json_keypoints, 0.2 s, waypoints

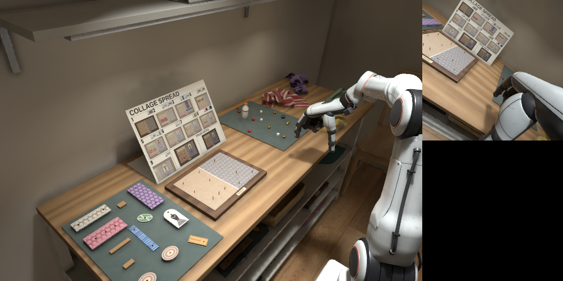R 436 -436 144, 0 0 -100, 100 0 0, 86, tips 21 -10 177, 22 134 178, 9 62 106, -14 57 95, -30 55 85. Base. Camera 76 600 790, 54 -64 -54, -75 -66 3
{"arm": {"points": [436.1, -436.4, 264.5, 382.8, -436.1, 144.5, 489.1, -436.2, 144.4], "thumb": [21.4, -9.5, 176.8], "index": [21.6, 134.2, 178.2], "middle": [8.7, 61.9, 105.8], "ring": [-13.8, 56.9, 94.7], "little": [-30.3, 55.1, 85.0]}, "base": [0.0, 0.0, 0.000]}

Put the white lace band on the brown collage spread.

{"arm": {"points": [455.8, -398.7, 260.7, 410.1, -398.6, 140.7, 501.3, -398.7, 140.6], "thumb": [21.3, 1.2, 176.7], "index": [21.6, 123.2, 178.2], "middle": [8.8, 61.5, 106.6], "ring": [-13.8, 57.0, 94.3], "little": [-30.0, 55.1, 84.9]}, "base": [-0.1, -0.1, 0.000]}
